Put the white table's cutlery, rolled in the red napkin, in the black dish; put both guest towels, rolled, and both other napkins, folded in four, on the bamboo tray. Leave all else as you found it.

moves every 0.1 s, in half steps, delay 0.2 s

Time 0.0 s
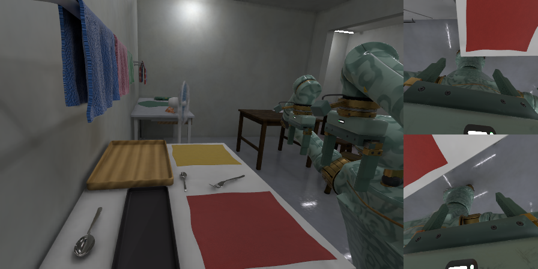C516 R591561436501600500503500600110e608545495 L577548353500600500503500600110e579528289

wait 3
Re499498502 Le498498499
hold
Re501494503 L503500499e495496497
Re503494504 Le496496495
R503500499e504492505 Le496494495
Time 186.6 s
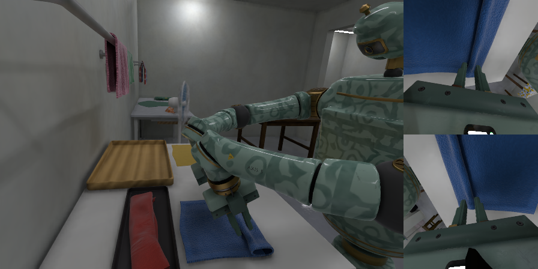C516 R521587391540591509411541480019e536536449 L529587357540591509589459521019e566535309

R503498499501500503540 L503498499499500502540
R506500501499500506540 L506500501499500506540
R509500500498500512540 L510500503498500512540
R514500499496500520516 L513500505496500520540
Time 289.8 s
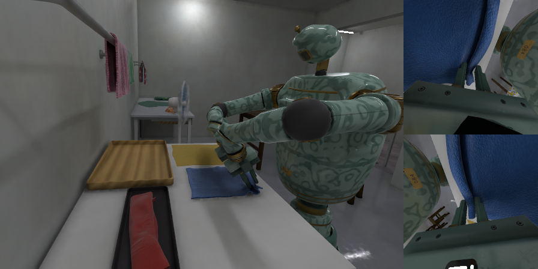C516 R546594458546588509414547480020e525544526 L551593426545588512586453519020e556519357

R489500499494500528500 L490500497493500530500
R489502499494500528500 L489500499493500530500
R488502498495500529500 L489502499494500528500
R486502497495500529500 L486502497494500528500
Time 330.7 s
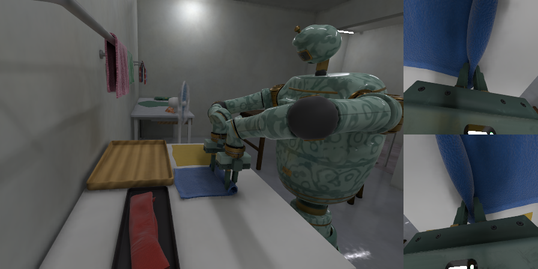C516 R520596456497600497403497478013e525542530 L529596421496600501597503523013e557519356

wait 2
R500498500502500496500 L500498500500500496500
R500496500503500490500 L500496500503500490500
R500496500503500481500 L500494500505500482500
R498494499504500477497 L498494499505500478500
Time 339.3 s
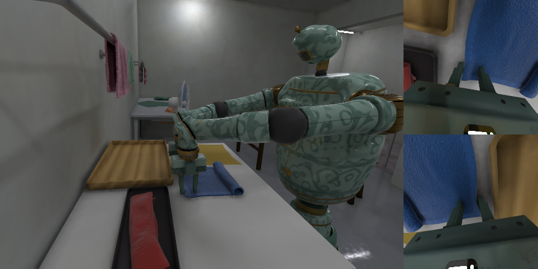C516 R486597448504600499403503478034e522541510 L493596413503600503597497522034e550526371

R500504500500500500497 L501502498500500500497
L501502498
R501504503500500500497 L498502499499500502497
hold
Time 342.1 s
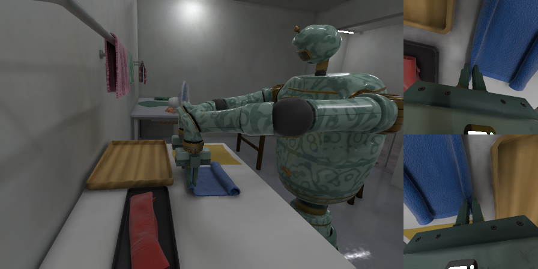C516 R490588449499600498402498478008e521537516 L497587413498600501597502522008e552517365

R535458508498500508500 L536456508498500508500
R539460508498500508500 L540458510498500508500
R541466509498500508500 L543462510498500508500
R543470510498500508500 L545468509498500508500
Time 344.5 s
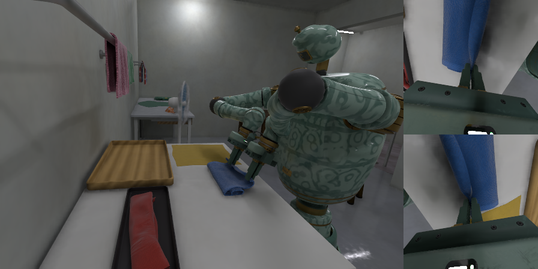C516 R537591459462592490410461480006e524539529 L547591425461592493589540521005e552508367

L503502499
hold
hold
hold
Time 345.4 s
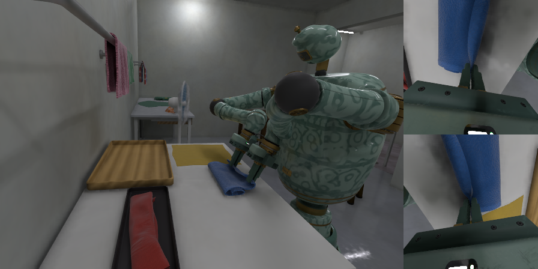C516 R537590460462592489410461479006e523537529 L548590425461592493590539521005e553506366

R492458498501500494500e495468502 L488456498501500494500
R498458499502500492500e496468500 L492456498501500494500
R500458500502500492500e496464500 L496456498502500492500
R504460500502500492500e496464498 L500458500502500492500
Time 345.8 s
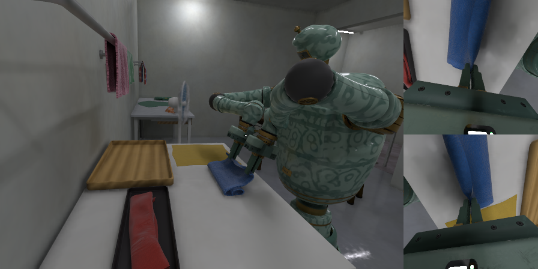C516 R535582459467594490409465479006e522529530 L545581424466594494591535521005e556498362

R509464500502500492500e498468499 L505464503502500492500
R514480503502500492500e499480497 L511480504502500492500
R518496505501500494500e500494500 L519498503501500494500
R524514506501500494500e500510496 L523516504500500496500
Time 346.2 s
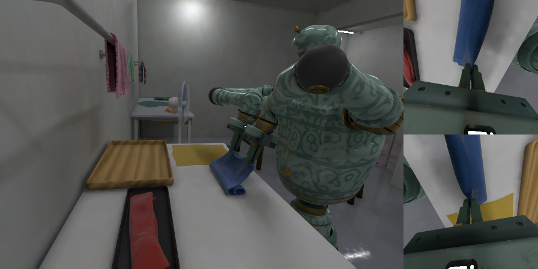C516 R537573459472596492407471479006e521523530 L545572425471596495593529522005e559494359

R528528506 L528528506500500496500
R527536505502500496500 L527536505500500496500
R520536504502500496500 L522538505502500496500
R517540502 L518540505
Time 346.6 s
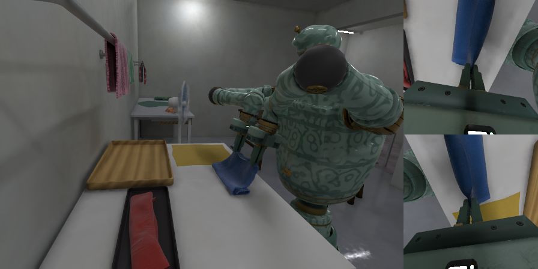C516 R542578461476597493406475478006e521526529 L551577426475597496594526522005e557497362

R512542502499500497500 L512542502501500498500
R510542503499500497500 L509544500
R508542502 L508542502499500497500
R506534501 L508534502
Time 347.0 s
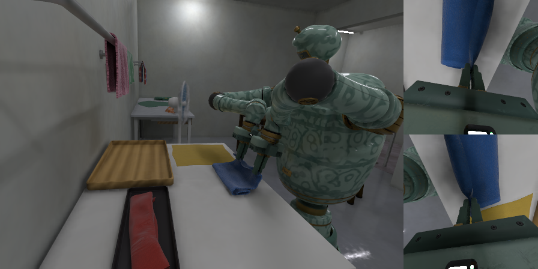C516 R545587461478597493405477478006e522534529 L554586426476597497595524522005e554504363

R505522503501500498500 L506524501
R504510502 L503512499
R502504501
hold
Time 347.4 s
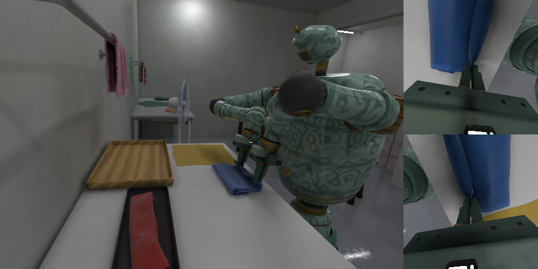C516 R546593462479597493405478478006e523538529 L555593427478597496595523522005e553509365

hold
R495484497e500496500 L496486500
R489468496499500502500e497482501 L489470496502500501500
R485454494 L482454495
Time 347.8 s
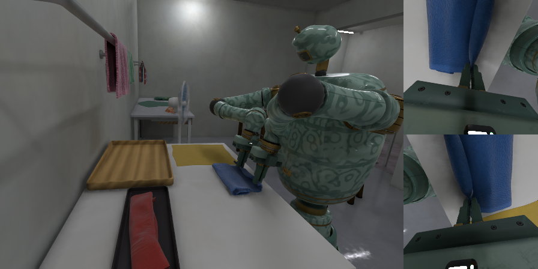C516 R546593462479598494405478478006e523538529 L555592427478597496595523522005e553508364

R481442492497500501500 L477442492502500501500
R477434492 L473436492
R474436493499500502500 L473438492501500503500
R471438491499500502500 L468440492
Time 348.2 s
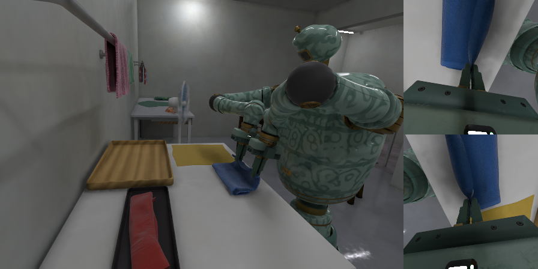C516 R542582460478597492405477479006e522528530 L550582425477597498595523522005e557499360

R466442491 L465444490501502503500e523474478
R461446492499500502500 L460446490e520482479
R457448490498498504500 L457448490501500503500e518484485
R457448490 L455448491
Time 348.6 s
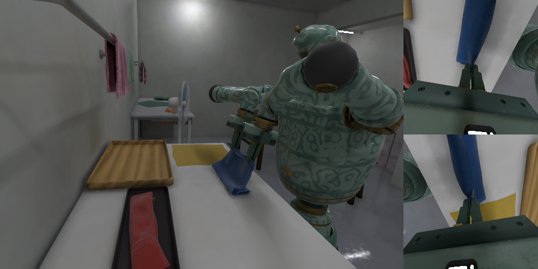C516 R535569458477597491405476479006e521519531 L543569423475597498594525521005e563492355

R456448492499500502500 L456448489
R456446492e502480501 L456446489501500503500
R457448490498500504500e501484498 L456448489
R456452489498500504500 L453452490500500504500
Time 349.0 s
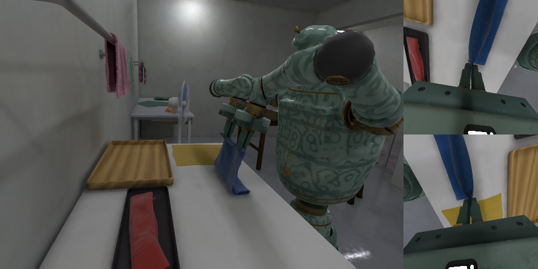C516 R525558456476597490406474478006e522513532 L533557421474597499594526522005e566488353

R451454489498500504500 L449456488
R447458489498500504500 L448458487498500504500
R444462490499500506500 L445460488500500504500
R442462489 L442462489499500506500
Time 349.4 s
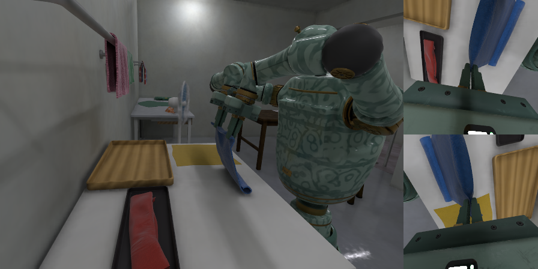C516 R515547454474596489406472478006e522509530 L522547418472596499594528522005e567486353

R443462487499500506500 L441464486499500506500
R443464487 L441464486499500506500
R442464489499500506500 L441464486
R444466490e496502477 L445468488499500506500
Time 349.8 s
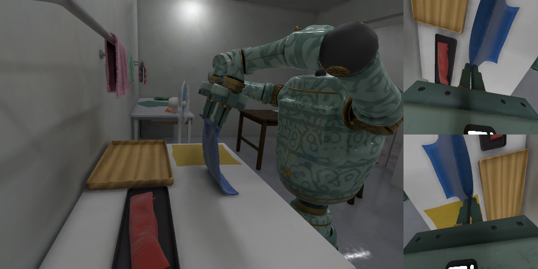C516 R502539451471595488407469478006e521507526 L510539416469595498593531521005e565486355

R448470487497500505500 L449472488
R454478489 L456476489498500504500
R459482491500500504500 L457480490498500504500
R463484493500502504500 L461484492500500504500
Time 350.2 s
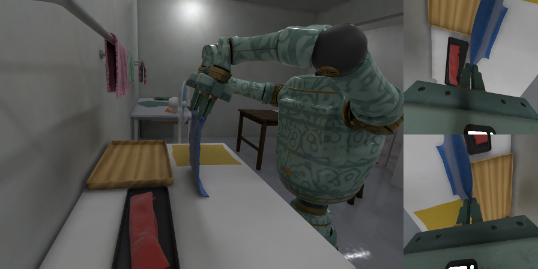C516 R490532448469594487408467479006e521507521 L498532413466594498592533521005e563486359

R463486493500500504500 L464488492500500504500
R464488492500500504500 L465488492
R465490492 L465488492498498504500
R473490495498500504500 L472490494
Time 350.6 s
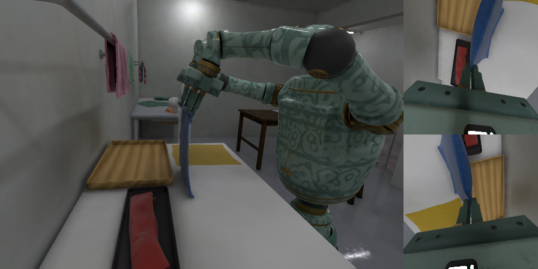C516 R482529446467593487409465479006e520507516 L489529411464593497591535521005e560488363

R481492497 L482492495500500504500
L492496498
hold
L502498501
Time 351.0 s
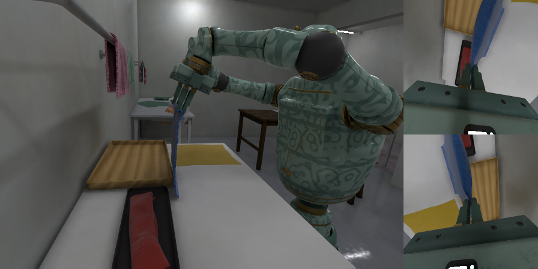C516 R476528445465593486409463479006e520507514 L484528410462593497590537521005e559488365

R500498500
hold
hold
hold
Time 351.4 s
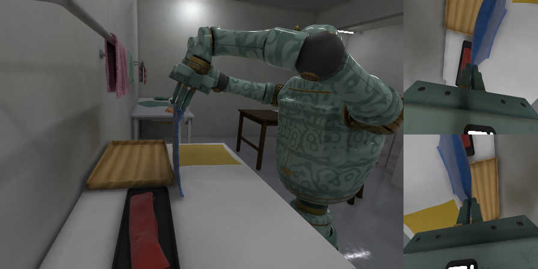C516 R476528445465593486409463479006e520507514 L483527410462592497590538521005e559488365

hold
hold
hold
hold
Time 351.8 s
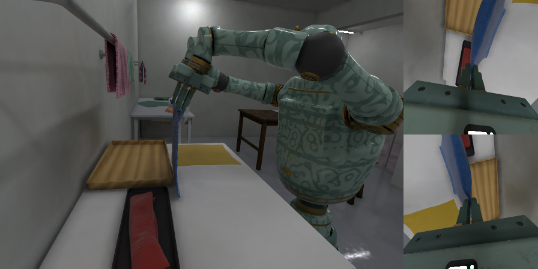C516 R476528445465593486409463479006e520507514 L483527410462593497590538521005e559488365

hold
hold
hold
hold
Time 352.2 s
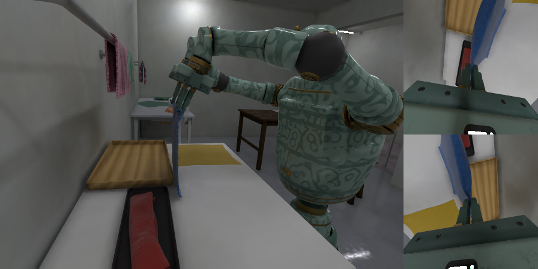C516 R476528445465593486409463479006e520507514 L483527410462593497590538521005e559488365

hold
hold
hold
hold
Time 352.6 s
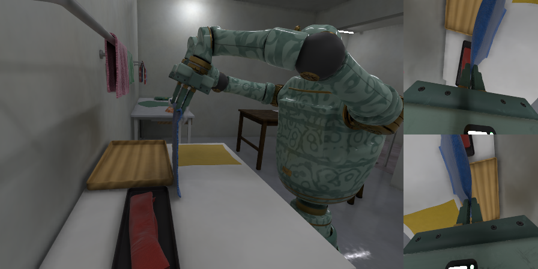C516 R476528445465593486409463479006e520507514 L483528410462593497590538521005e559488365

R504508502 L504508500
R508518502501500498500 L506518501499500497500
R512528502502500496500 L512528502500500496500
R519532503500500496500 L519532503501500494500
R530530507500500496500 L528530506501500494500
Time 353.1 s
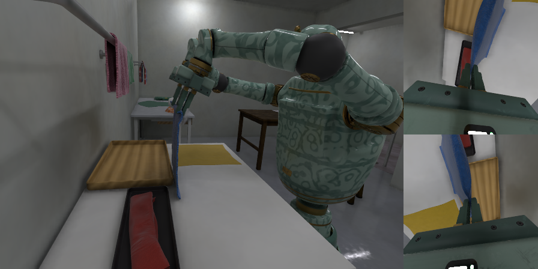C516 R477531445466593487409464479006e520509515 L484530410463593497591536521005e559490364

R540524510501500494500 L541524509501500494500
R546520511501500494500 L549520511501500494500
R552518510501500494500 L553518511501500494500
R553520511502500492500 L552520513501500494500
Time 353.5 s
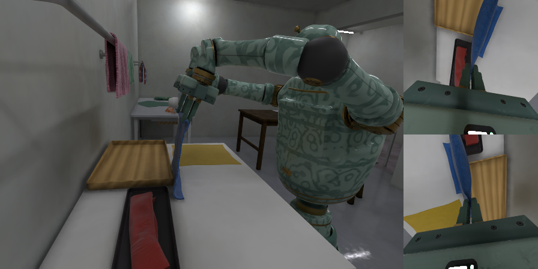C516 R484537447469594487408467479006e520511520 L491537411467594498592533521005e560491360

R552522510502500492500 L551522512502500492500
R551526512502500492500 L551526512503500490500
R549528511503500490500e500512512 L549528511503500490500
R547530510503500490500 L547532510502500492500
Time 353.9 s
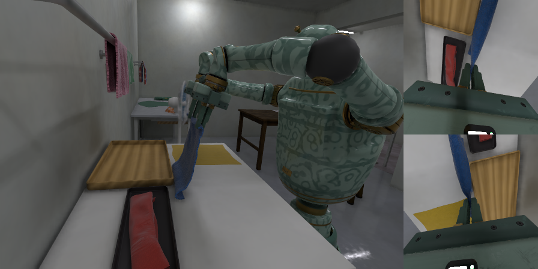C516 R495542449474596489406472479006e521511525 L502542414472596499594528522005e562491357

R545534509503500490500 L547534510500500491500
R545536509503500490500 L544534511500500491500
R544536511503500490500 L543534510500500491500
R543536510503500490500 L543536510501500489500
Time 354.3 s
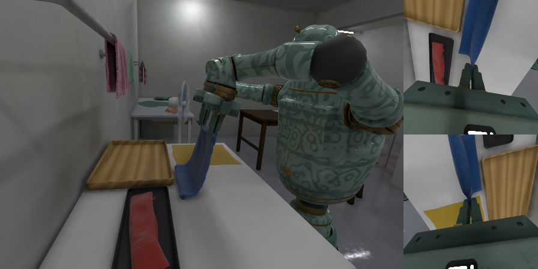C516 R505549451480598491405479478006e521514527 L512549416478597500595522522005e563492355

R544536508503500490500 L543538510501500489500
R544538508503500490500 L543538510501500489500
R541538509504500489500 L543538510502500488500
R540540510503500486500 L543540510503500486500
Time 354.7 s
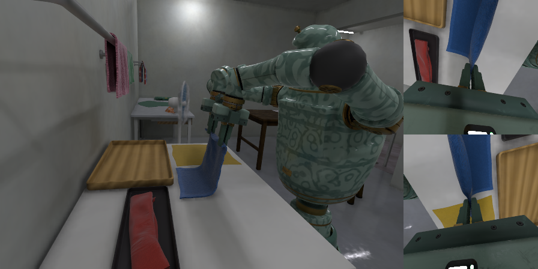C516 R514557453487599493404485478006e521517529 L521557418485599500596515522005e562495354

R541540509503500486500 L540540510503500486500
R541542509503500486500 L540542510503500486500
R541542509504500484500 L541542509504500484500
R539542508502500483500e504534502 L541542509502500483500
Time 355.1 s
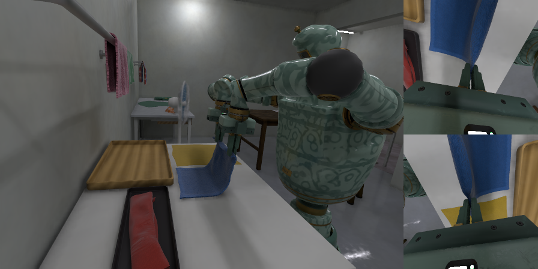C516 R523566456496600496403495478006e521522530 L530566420495600502597505522005e561499353

R539542508503500481500e504536502 L539542508502500483500
R538542509506500481500e503534499 L538542509504500480500
R538544509507500479500 L536542508505500478500
R537544507506500476500 L537544507504500477500
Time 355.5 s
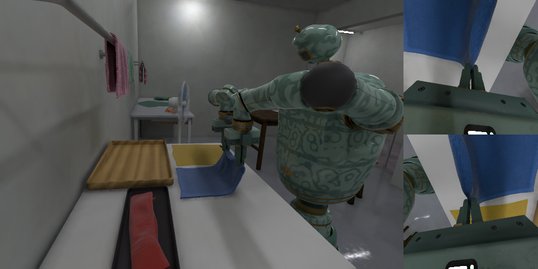C516 R531576458509600499403509478006e522529530 L539576422507600505597492522005e559506354

R535542508506498476500 L537544507504500475500
R528534506506498481500 L528534506503500479500
R520526504503500486500 L520524504501500485500
R510512503 L511512504
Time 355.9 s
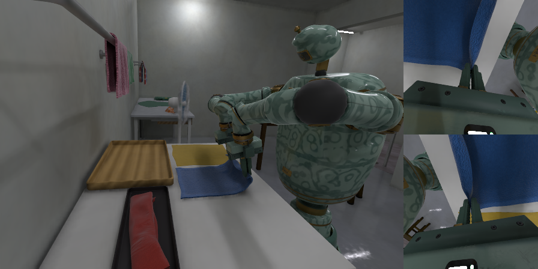C516 R539585459526596504406526478006e523536530 L546585424525596508594474522005e557514355

R504504502501500498500 L504504502501500498500
hold
L501498498
hold
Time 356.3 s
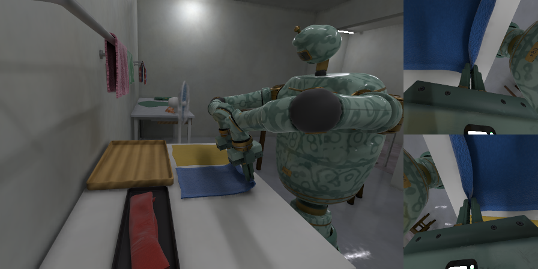C516 R540588460530595505407531479006e523537529 L548588425530595508593469522005e557515355

R502498501
hold
hold
hold
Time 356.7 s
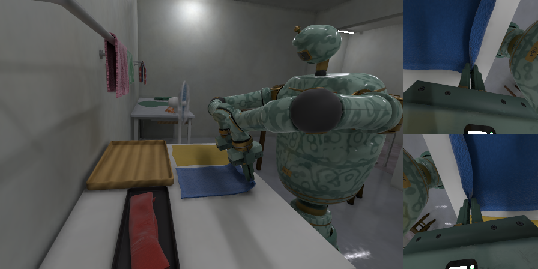C516 R541588460530595505407531479006e523537530 L548588424530595509593469522005e557515355

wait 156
R498502499501500494500 L500502500501500494500
R496504500502500488500 L496504500504500489500
R492508498504500484500 L492508498504500484500
R490510497504500480500 L490508497504500480500
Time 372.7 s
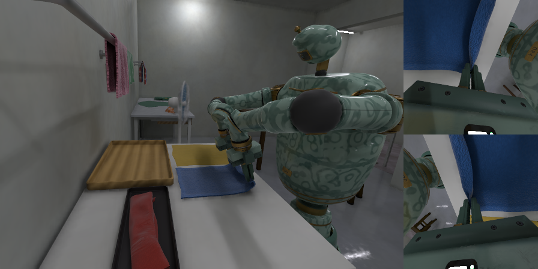C516 R540588460535594506409535479006e523537529 L547588424533594510591465521005e557516355

R488510498505500478500 L488510498504500477500
R488512498505500478500 L488512498505500478500
R486512497505500478500 L486512497504500480500
R486512497504500480500 L484512496504500480500
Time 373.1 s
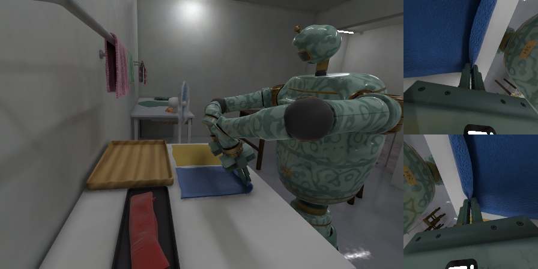C516 R537591459549587510416550481006e523539525 L545590424548587513584450520005e555521358

R488510498502502483500 L486510497504500484500
R489508499501500489500 L492506498503500490500
L496502498501500494500
R500500500501500498500
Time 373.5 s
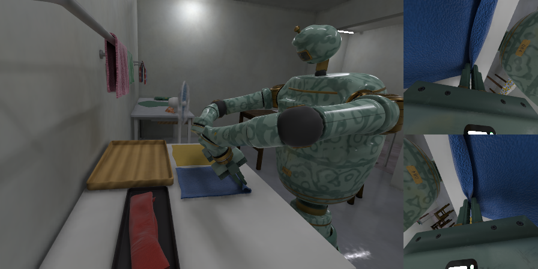C516 R534593458560579511423561482006e523540521 L541593423558580515578440518005e553525362

L502500501
hold
hold
hold
R502498501500500500517 L500498500500500500518
